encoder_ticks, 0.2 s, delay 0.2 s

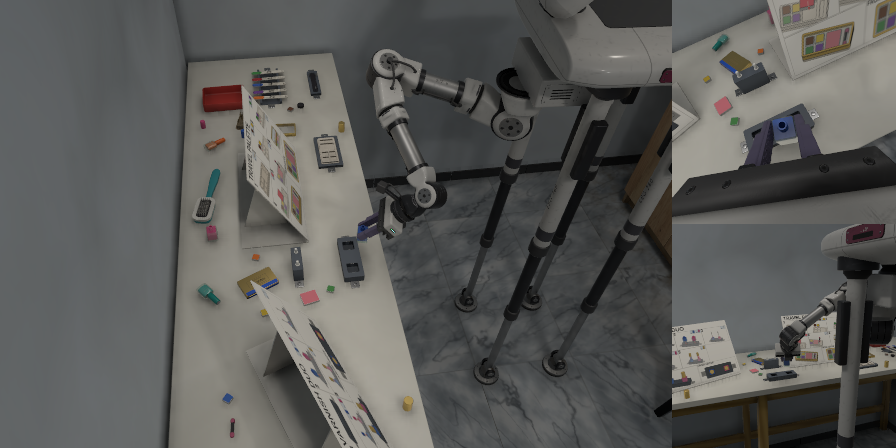R joints 22 106 -110 135 -131 93 130, 655 183 108, 71 -15 -68, -20 -98 1, 30. Torso joints 651. Base. Camera 827 1216 1271, -6 -67 -74, -100 8 1
2297,3254,791,3581,561,3108,3524,30,651,0,0,2048

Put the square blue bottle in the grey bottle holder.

2232,3233,745,3578,471,3039,3471,0,652,0,0,2048
